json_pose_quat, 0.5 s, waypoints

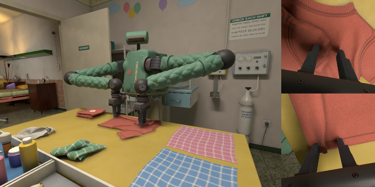R 539 207 845, 0 0 -100, 98 18 0, 36. L 558 454 850, 0 0 -100, 98 18 0, 36. Base. Camera 1159 957 1143, -75 -64 -16, -65 76 -2
{"right": {"position": [0.539, 0.207, 0.845], "rotation": [0.003, 0.640, 0.768, -0.001], "gripper": 0.036}, "left": {"position": [0.558, 0.454, 0.850], "rotation": [0.000, 0.640, 0.768, -0.001], "gripper": 0.036}, "base": [0.000, 0.000, 0.000]}

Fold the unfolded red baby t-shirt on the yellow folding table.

{"right": {"position": [0.575, 0.213, 0.882], "rotation": [-0.002, 0.640, 0.768, -0.001], "gripper": 0.032}, "left": {"position": [0.594, 0.456, 0.886], "rotation": [-0.002, 0.640, 0.768, -0.001], "gripper": 0.032}}
